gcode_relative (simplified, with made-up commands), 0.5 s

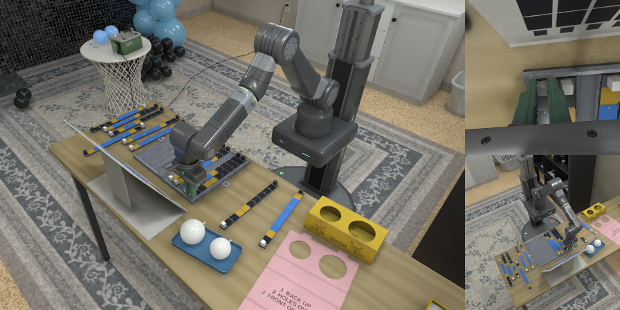R 691 -48 29, -1 0 -100, 0 -100 0, 11. Base. Camera 1175 572 841, -57 -52 -64, -69 72 2

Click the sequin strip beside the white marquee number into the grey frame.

G91 G1 X0.1 Y-0.3 Z0.4 A0.3 B-0.3 C0.0 S25.8
